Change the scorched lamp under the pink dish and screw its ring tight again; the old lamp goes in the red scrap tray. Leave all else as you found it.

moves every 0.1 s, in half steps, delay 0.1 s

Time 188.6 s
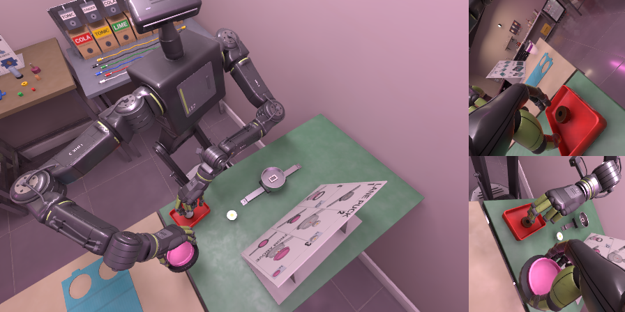C557 R446684284509595471549521584073t516504625i521590626m504594625r487590621l473589609e369629312 L452700325498594465585520549051t515486624i524420625m506420625r490460566l478460558e526667405

L601470523497468510500e566484554
L603480522499468509500
L599498522499468509500l500501501
L590510521499470509500
L566512515498478507500
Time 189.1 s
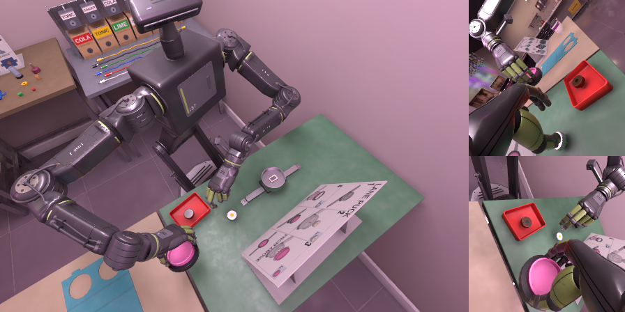C557 R446684284509595471549521584073t516504625i521590626m504594625r487590621l473589609e369629312 L480695330500593463564528571051t515486624i524420625m506420625r490460566l479461559e543666421

L542508509499488503500e507520534
L519502505498494501500
L506500504500498500500
hold
hold
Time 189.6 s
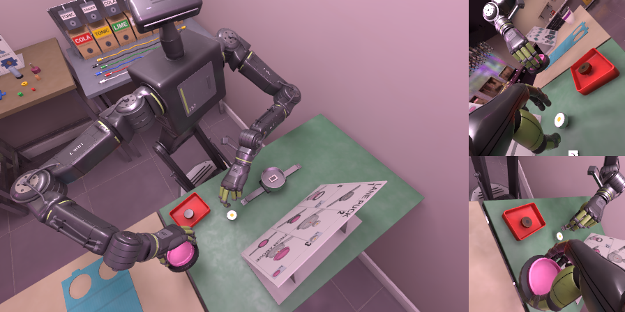C557 R446684284509595471549521584073t516504625i521590626m504594625r487590621l473589609e369629312 L488697332500593462557531576051t515486624i524420625m506420625r490460566l479461560e545670429

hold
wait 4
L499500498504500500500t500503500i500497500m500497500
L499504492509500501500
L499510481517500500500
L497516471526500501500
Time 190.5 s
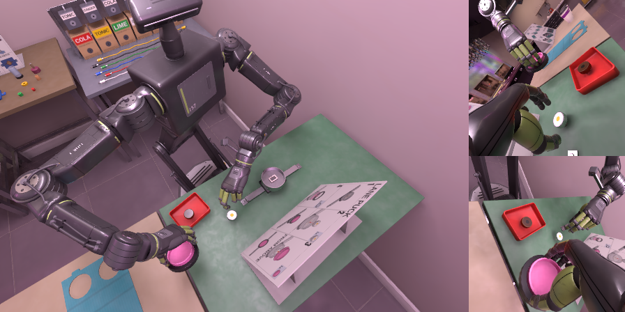C557 R446684284509595471549521584073t516504625i521590626m504594625r487590621l473589609e369629312 L488698331500594466557528577055t515488624i524418625m506418625r490460566l479461560e545669427

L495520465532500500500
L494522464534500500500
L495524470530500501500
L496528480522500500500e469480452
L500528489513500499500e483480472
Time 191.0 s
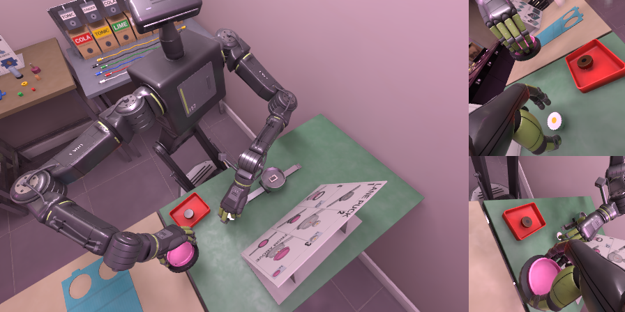C557 R446684284509595471549521584073t516504625i521590626m504594625r487590621l473589609e369629312 L487705322500600496557504582056t515489624i524417625m506418625r490460566l479461560e538661411

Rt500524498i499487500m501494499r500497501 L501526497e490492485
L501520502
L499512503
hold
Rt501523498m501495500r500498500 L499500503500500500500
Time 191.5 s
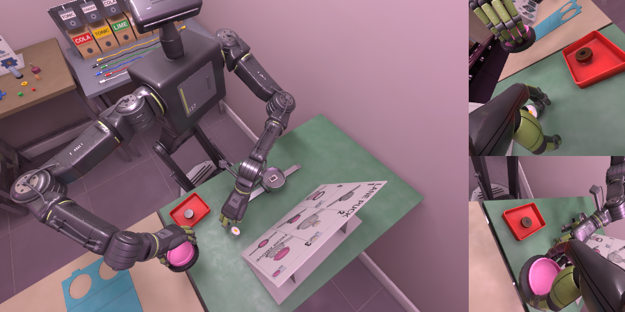C557 R446684284509595471549521584073t515504625i521590626m504594625r487590622l473589609e369629312 L487711321500600500557500582056t515489624i524417625m506418625r490460566l479461560e535660408

hold
hold
Rt500521499i499488500 L500490504500496500500
Rt500520499 L500480506500494500500
Rt501519499i499489500r500499500 L502468506498490501500
Rm500496500 L503464507497484503500
